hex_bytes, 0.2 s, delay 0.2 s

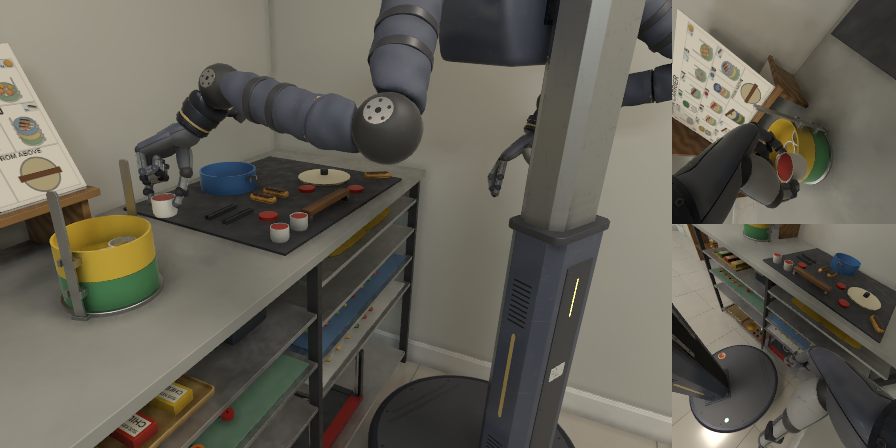R 458 374 1129, 15 92 -36, -97 21 13, 96, tips 15 -12 123, 21 106 124, 4 106 125, -13 107 122, -28 104 102. L -301 285 794, -10 94 -33, 95 -1 -31, 23, tips 15 -20 124, 15 -73 125, 6 -44 65, -10 -41 57, -22 -41 52. Base. Camera 1253, 0 39 92, 100 0 0

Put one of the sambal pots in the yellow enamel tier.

80080080080080080000080080080080080080080080080080080080080080080067E6A48FB800800800E99800800800800800800800800800800800800800800800800800800
